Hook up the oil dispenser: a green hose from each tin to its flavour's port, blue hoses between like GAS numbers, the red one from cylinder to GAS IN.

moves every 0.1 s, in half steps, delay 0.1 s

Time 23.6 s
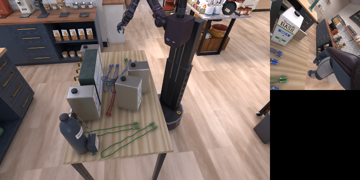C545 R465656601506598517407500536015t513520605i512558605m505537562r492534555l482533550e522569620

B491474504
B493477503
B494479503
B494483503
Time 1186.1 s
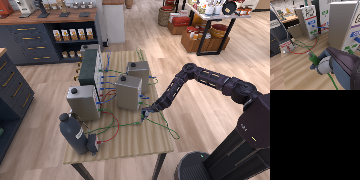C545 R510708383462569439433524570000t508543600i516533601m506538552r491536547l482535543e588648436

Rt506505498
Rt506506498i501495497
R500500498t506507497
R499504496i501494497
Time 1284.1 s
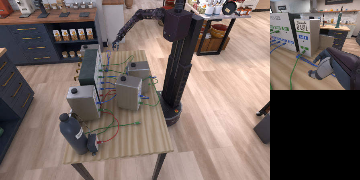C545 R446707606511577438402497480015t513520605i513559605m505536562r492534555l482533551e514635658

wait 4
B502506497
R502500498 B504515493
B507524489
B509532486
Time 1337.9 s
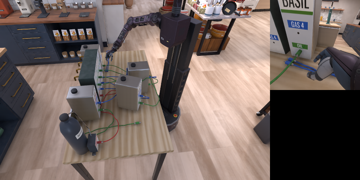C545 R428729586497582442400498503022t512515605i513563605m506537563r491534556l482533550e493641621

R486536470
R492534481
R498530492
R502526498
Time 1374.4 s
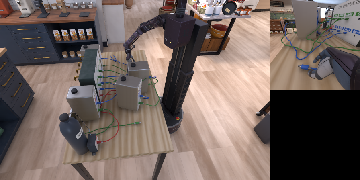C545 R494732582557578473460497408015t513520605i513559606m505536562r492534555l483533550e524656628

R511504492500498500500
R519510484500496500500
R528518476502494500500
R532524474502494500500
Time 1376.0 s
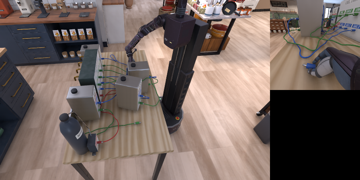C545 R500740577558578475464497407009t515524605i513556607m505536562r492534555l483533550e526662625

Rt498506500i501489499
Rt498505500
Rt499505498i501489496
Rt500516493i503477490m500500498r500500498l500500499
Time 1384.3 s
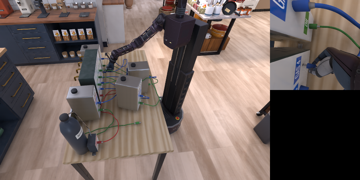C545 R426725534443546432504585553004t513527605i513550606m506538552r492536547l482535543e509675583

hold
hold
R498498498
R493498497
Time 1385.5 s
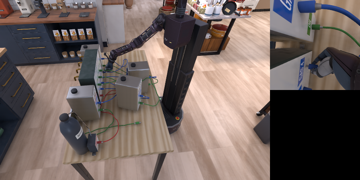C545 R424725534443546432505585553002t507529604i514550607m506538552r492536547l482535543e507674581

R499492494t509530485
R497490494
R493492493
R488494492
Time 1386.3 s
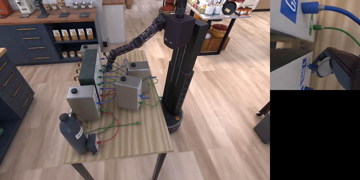C545 R423725534443546432505584553001t506530603i513551607m506538552r492536547l482535543e506673580

hold
R497496494t505515495i503481493
R499498496t501500500i499500500
R501500496t500498500i500502500
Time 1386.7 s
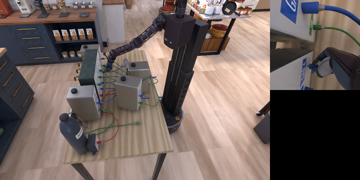C545 R423725534443546432505585553002t506530603i513551607m506538552r492536547l482535543e506674580

Rt500496500i500504500
Rt502490500i500509498m500500502r500500501l500500501
Rt505490501m500499506r500498505l500500503
Rt505494501i500504499m500499504r500499504l500499503
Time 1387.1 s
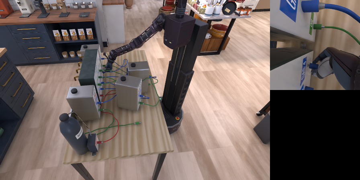C545 R423725533443546432504585553008t506526604i513556607m506538553r492536547l482535543e506674580

Rt504499501i500499500m500500505r500498504l501498506
Rm500500505r500499504
Rt502501500r500499504l500499505
Rr500501503l500499505
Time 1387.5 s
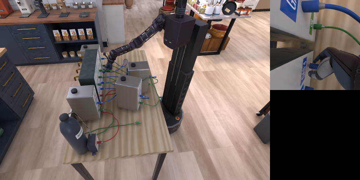C545 R423725533443546432504585553015t511520605i513559606m506537559r492534552l482533548e506674580

Rm500500502r500500502
Rr500500501
Rl501500502
Rl501500500
hold
Rl500501499
Rl500501499
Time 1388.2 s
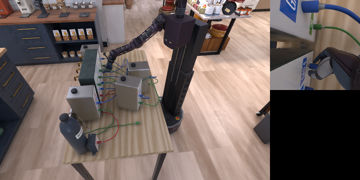C545 R423725534443546432504585553014t513521604i513558606m506536563r492534556l483533552e506674580

Rl500501498
Rl500500499
Rl500500499
Rl500500499
hold
Rl500500499
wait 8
R508500500499498504500
R515502501499496506500
R523504502500494508500
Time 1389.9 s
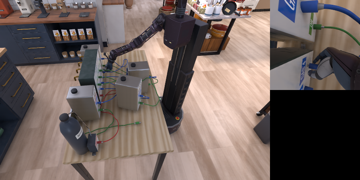C545 R423725534443544431503585553014t513521604i513558606m506536563r492534556l482533550e507674581

R527504501500494510500
R527504501498494511500
R521502502498496509500e515506526
R513500502
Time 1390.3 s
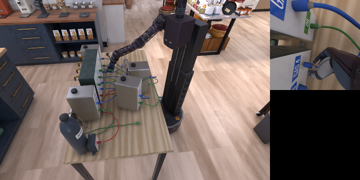C545 R428726534443540428495585552014t513521604i513558606m506536563r492534556l482533550e511677585

hold
hold
R504500497
R506500497t500505500i500494500
hold
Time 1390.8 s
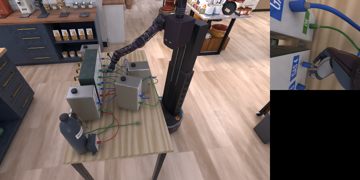C545 R428726534443539428494585552014t513521604i513558606m506536563r492534556l482533550e512677587

Rt500505500i500494500
Rt500504500i501494500
Rt500504500i501494500
Rt500504500i501494500
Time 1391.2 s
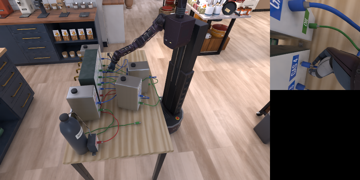C545 R429726534443539428494585552006t513526605i513552606m506536563r492534556l482533550e512677587

Rt500504500i501494500
Rt500505500i500496500
Rt500505500i500499499
Rt501512496i502485494m500500499r500500499
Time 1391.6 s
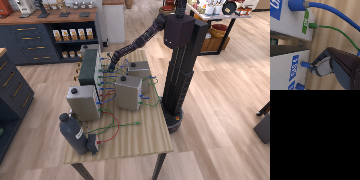C545 R429726534443540428494585552000t513529605i514548607m506536563r492534556l482533550e512677587

Rt502524490i505473487m500500497r500500498l500500498
Rt504533483i507465480r500500497
Rm500500497
R498498498t504532483i507467480m500500497r500500498l501500498
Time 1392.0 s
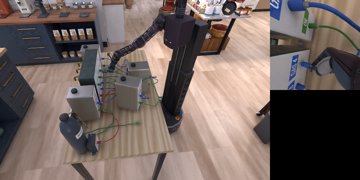C545 R429726534443540428494585552000t513531605i514545606m506537560r492533554l482533548e512677587

R496498499r500500498
Rm500500497r500500498l501500498
hold
Rm500500497r500500498l500500498
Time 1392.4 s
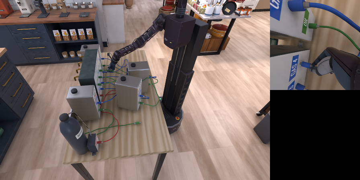C545 R429726534443540428494585552000t513531605i514545606m506537557r492533551l483533546e512677587

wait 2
R493496495m500501498r500501498l500501499
R491494494
R487494494
R485494495
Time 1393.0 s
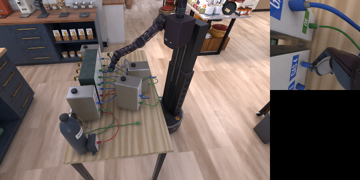C545 R429726534443540428494585552000t513531605i514545606m506537553r492534549l482534544e512677587

R482494493r499501499l500501499
R480494494
R478494494
R478492492
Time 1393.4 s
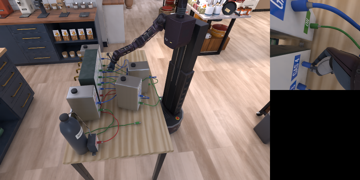C545 R428725534443540428494585552000t511532604i513546606m506538553r491535548l482535543e511677586

R478490490
R478490490
hold
hold
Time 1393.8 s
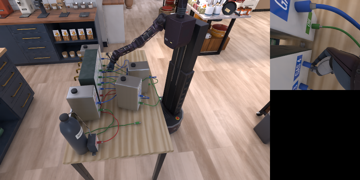C545 R427725534443540428495585552000t510533604i513547606m506538553r491535547l482535543e510676585

R484494493
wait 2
R493494495
R499496496
R508498498
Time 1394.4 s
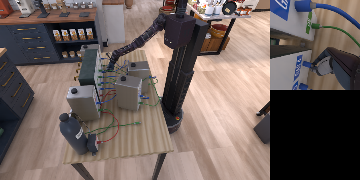C545 R427725534443540428495585552000t510533604i513547606m506538553r491535547l482535543e510676585

R512500500
R508500500
R504498499r500501499
R498496498
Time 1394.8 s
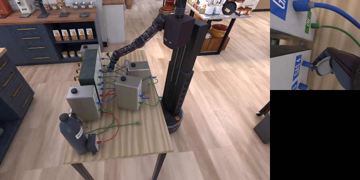C545 R427725534443540428494585552000t510533604i514547606m506538553r491535547l482535543e511677586

R496498499t506529485r500501500
Rt505520491i505475488m500500502r500500501l500500501
R500498500t503502498i501495497m500499506r500499503l501498503
R502498500t502489500i499510499m500500507r500498507l500499504
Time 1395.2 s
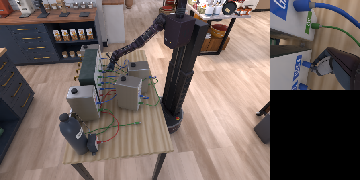C545 R427725534443540428494585552000t510533604i513547606m506538553r491536547l482535543e511677585

R504498499t502487501i499512499r500499505l500499504
Rt502486501i499513499m499501503l500499503
R508498500t501493500i500508499r500500502l500500503
R509496504t500498500i500502500m500500501l500500504
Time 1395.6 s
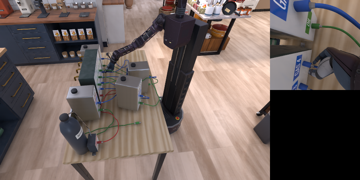C545 R427725534443539428494585552013t512521605i513557605m506538560r491534553l482533548e511677586

R510494508t500501500r500500502l500500504
R512490512500498502500m500499501
R516486517t500501500l501500501
R521476524501494506500i500499500l500500499
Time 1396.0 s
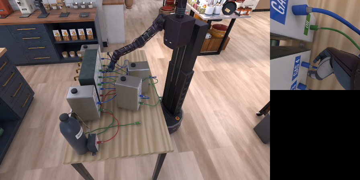C545 R428724535443539428493585552017t513519604i513560605m505537561r492534555l482533552e512677588

R526464530502488510500m500500501
R535452534503480514500m500500501
R542442539507472517500l500500499e519466590
R548430540512464520500
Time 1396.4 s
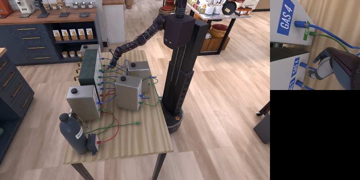C545 R433717541446537424485584552016t513520604i513559605m505537562r492534555l482533551e516676599

R555424540515456524500
R558418538518448529500
R562416535522442530500
R563416531526438530500
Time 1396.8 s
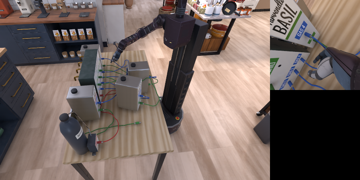C545 R444703549463538415456574552015t513520604i513559605m505537562r492534555l482533550e520664619

R562422527526436530500e492344577
R560428525526438530500
R556436518526438528500
R555442512524434528500e463296489
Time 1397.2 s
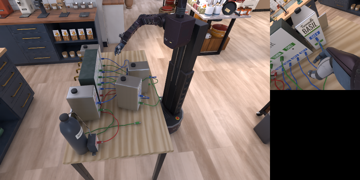C545 R458687556491549414424552538015t513520604i513559605m505537562r492534555l482533550e520635635

R555446510521432526500
R552446517520434529500
R552450517518434531500
R550454515512434532500
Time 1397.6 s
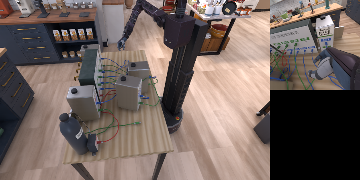C545 R469677559517563425405532505015t513520604i513559605m505537562r492534555l482533550e516601633

R547458511510436533500
R542462508506444529500
R536466507503450526500
R530472507502458520500
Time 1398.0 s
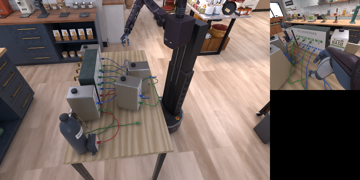C545 R479669562531574441407511465015t513520604i513559605m505537562r492534555l482533550e521589632

R523478506501466516500
R516484501500476512500
R512490500500484508500
hold
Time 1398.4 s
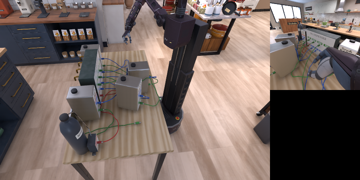C545 R484664564535579449417500444015t513520604i513559605m505537562r492534555l482533550e524586632

R504498499500496500500
hold
R500498498500500500500
hold
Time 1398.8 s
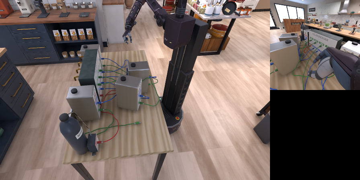C545 R485664564536579451420499440015t513520604i513559605m505537562r492534555l482533550e524585632

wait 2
R501500496
hold
R499502496
R499500496
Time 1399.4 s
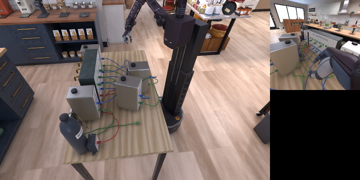C545 R485664564536579450420499440015t513520604i513559605m505537562r492534555l482533550e524585632

hold
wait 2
R502496498
R502484498e503490504
R502466498e503472504
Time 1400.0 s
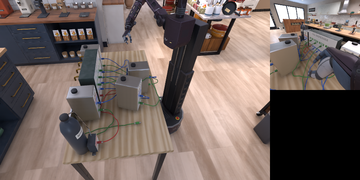C545 R485663564536579450420499441015t513520604i513559605m505537562r492534555l482533550e524585632

R502454498e500458502
R502450498e500452500
R502456498e498458500
R500468498e496470503
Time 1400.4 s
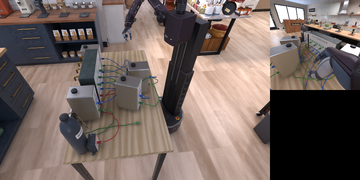C545 R485655564536579450420499441015t513520604i513559605m505537562r492534555l482533550e525577632

Re496488501
hold
hold
hold
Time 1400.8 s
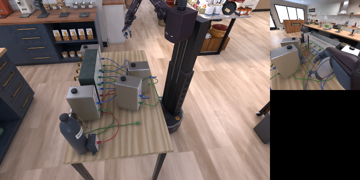C545 R485651564536579450420499441015t513520604i513559605m505537562r492534555l482533550e524573632

hold
hold
B502502503
B508507510
B515513520
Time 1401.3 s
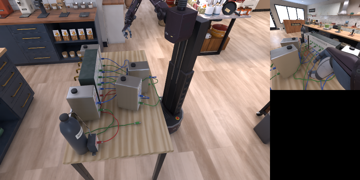C545 R485651563536579450420499440015t513520604i513559605m505537562r492534555l482533550e524573631

B522519529
B528525538
B534531546
B539536553
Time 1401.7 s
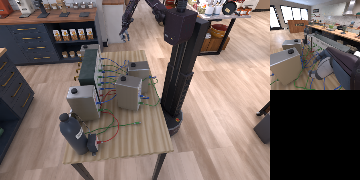C545 R480651544540579453425499434015t513520604i513559605m505537562r492534555l482533550e513573614

B543540559
B546543565
B548545568
B550548570
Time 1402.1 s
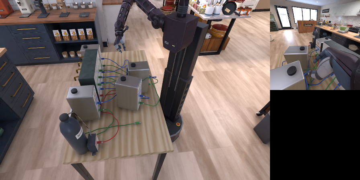C545 R475651500547579461437499422015t513520604i513559605m505537562r492534555l482533550e495573576

B551548570
B551548571
B549547569
B547545566
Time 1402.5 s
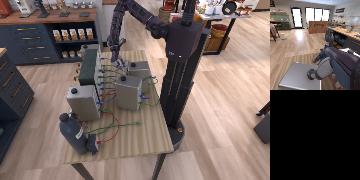C545 R478651446554579472455499410015t513520604i513559605m505537562r492534555l482533550e482573525

B545542562
B541538556
B537534551
B531528543
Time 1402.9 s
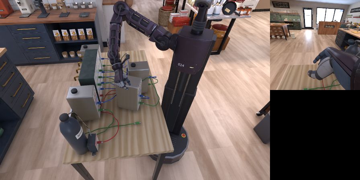C545 R491651401559579483473499404015t513520604i513559605m505537562r492534555l482533550e480573480

B524522534
B519517526
B512511516
hold
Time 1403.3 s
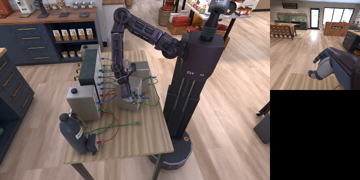C545 R502651376560579489483499401015t513520604i513559605m505537562r492534555l482533550e483573454

hold
hold
hold
hold
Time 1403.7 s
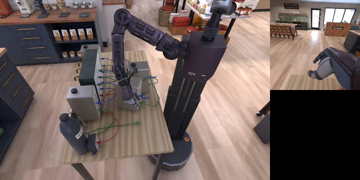C545 R503651375560579489484499401015t513520604i513559605m505537562r492534555l482533550e483573451

hold
hold
R502500500
hold
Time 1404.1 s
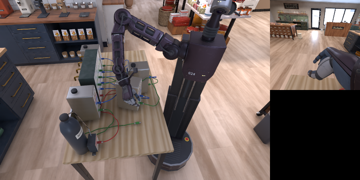C545 R503651374560579490484499401015t513520604i513559605m505537562r492534555l482533550e483573451

hold
hold
R500506500500500502500
R497516505499500506500
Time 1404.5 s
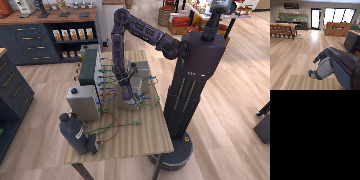C545 R503651375560579489484499401015t513520604i513559605m505537562r492534555l482533550e483573451

R491528508498498509500
R488538512496498513500
R481550516495498517500
R477562521494498520500
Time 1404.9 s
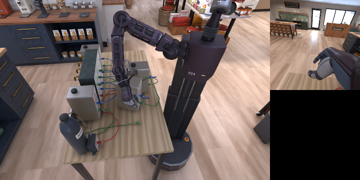C545 R501656376556582489485497401015t513520604i513559605m505537562r492534555l482533550e482577452

R474572523492498524500
R470582526493496526500
R471590528493494526500
R473594530494490522500
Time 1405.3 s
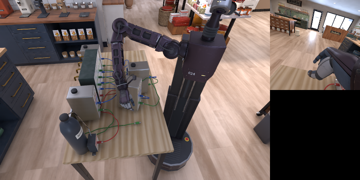C545 R495671381543589485488489401015t513520604i513559605m505537562r492534555l482533550e480588457

R481592526497488515500
R486590525498486509500
R492584522499484504500
R496572519502484500500
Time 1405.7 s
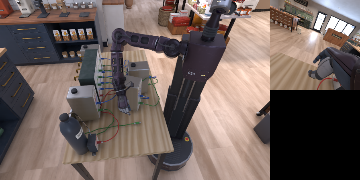C545 R490690387534593485497485401015t513520604i513559605m505537562r492534555l482533550e478602457

R501560516504486497500
R504548511505488495500
R505536507503490493500
R505524505503492493500
